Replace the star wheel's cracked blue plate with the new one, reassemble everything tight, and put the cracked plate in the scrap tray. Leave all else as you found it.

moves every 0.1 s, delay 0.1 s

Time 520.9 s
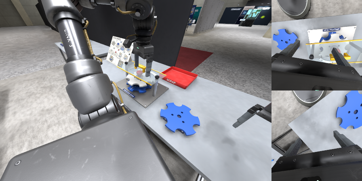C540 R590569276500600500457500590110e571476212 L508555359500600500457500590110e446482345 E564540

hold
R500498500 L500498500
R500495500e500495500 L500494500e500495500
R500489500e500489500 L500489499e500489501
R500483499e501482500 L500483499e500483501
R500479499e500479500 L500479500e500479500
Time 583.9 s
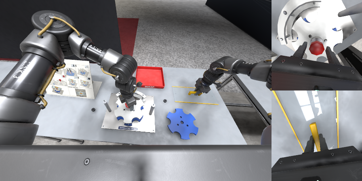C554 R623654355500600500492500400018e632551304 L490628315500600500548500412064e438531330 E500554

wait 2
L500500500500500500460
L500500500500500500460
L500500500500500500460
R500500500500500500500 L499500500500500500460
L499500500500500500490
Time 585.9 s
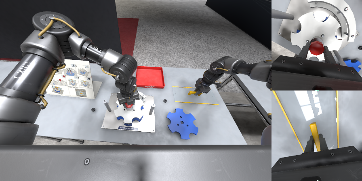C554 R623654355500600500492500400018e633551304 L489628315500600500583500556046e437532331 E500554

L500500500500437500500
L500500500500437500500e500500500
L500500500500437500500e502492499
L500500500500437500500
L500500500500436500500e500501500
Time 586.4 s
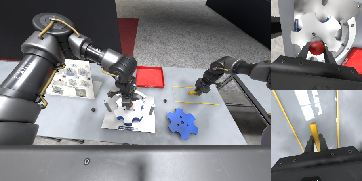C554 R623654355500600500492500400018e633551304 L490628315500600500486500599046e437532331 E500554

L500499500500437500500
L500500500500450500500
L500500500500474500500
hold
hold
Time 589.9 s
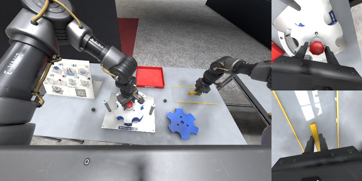C554 R623654355500600500492500400018e633551304 L490628315500600500411500454057e444518327 E500554

L500500500500563500500
L500500500499550500500e504494497
L499500500500526500500
L500500500500508500500
hold
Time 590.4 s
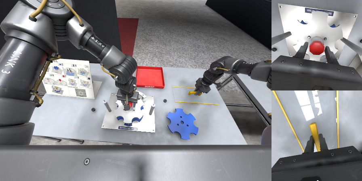C554 R623654355500600500492500400018e633551304 L490628315500600500402500521057e446516326 E500554

hold
L499500499500499500460
L500500499500499500460
L500500500500500500460
L500500500500500500460
L500500500500496500490
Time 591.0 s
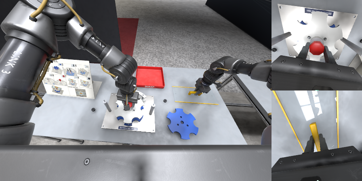C554 R623654355500600500492500400018e633551304 L490628315500600500402500520046e446516326 E500554

L500500500500475500490
L500500500500452500490
L500500500500440500500
L500500500500437500500e494505503
L500500500500437500500
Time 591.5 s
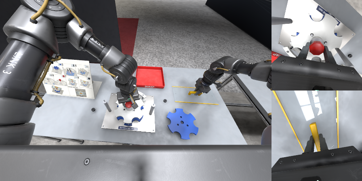C554 R623654355500600500492500400018e633551304 L490628315500600500410500456046e444519327 E500554

L500500500500437500500
L500500500500437500500e496505502
L500500500500437500500
L500500500500436500500
L500500500500437500500
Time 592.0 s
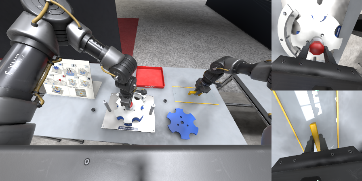C554 R623654355500600500492500400018e633551304 L490628315500600500500500400046e442522328 E500554

L500500500500437500500e497506502
L500500500500437500500
L500500500500436500500
L500500500500436500500e498505501
L500499500500437500500
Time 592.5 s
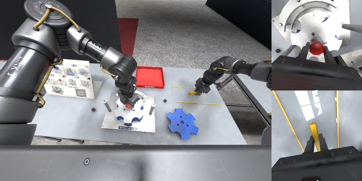C554 R623654355500600500492500400018e633551304 L490628315500600500590500457046e440525329 E500554

L500499500500437500500
L500499500500437500500
L500499500500436500500e499505501
L500499500500436500500
L500499500500437500500
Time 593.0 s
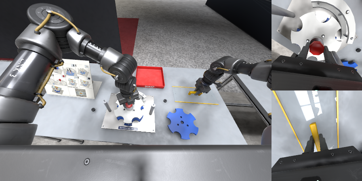C554 R623654355500600500492500400018e633551304 L490627315500600500579500562046e439528330 E500554

L500499500500437500500e498505501
L500499500500437500500
L500499500500437500500
L500499500500437500500e498505501
L500499500500436500500
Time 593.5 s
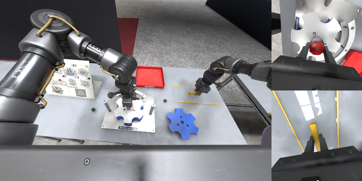C554 R623654355500600500492500400018e633551304 L490627315500600500480500598046e437532330 E500554

L500499500500440500500
L500499500500462500500
L500500500500484500500
hold
hold
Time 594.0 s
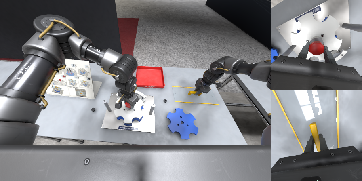C554 R623654355500600500492500400018e633551304 L490627315500600500422500563046e437534331 E500554

L500500500500500500511
hold
hold
hold
L500500500500504500500
L500499500500525500500e502494499
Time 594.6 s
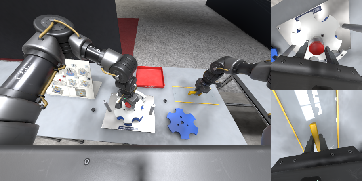C554 R623654355500600500492500400018e633551304 L490627315500600500423500563057e437534331 E500554

L500499500500548500500
L500500500500561500500
L499500500500562500500e501493499
L499500500500563500500
L500500500500563500500
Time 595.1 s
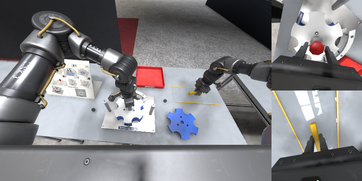C554 R623654355500600500492500400018e633551304 L490628315500600500499500600057e438530330 E500554

L500500500500564500500e503493498
L500499500500563500500
L500500499500564500500
L500500499500563500500e502493499
L500500500500563500500
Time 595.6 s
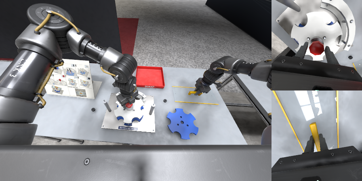C554 R623654355500600500492500400018e633551304 L490627315500600500590500544057e439527329 E500554

L500499501500563500500
L500500500500564500500e503493498
L500500500500563500500
L500500500500563500500
L500500500500563500500e503493498
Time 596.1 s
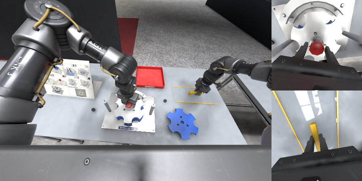C554 R623654355500600500492500400018e633551304 L490627315500600500579500438057e441524329 E500554

L499500500500563500500
L500500500500564500500
L500499500500563500500e503492498
L500499499500563500500
L499500500500564500500
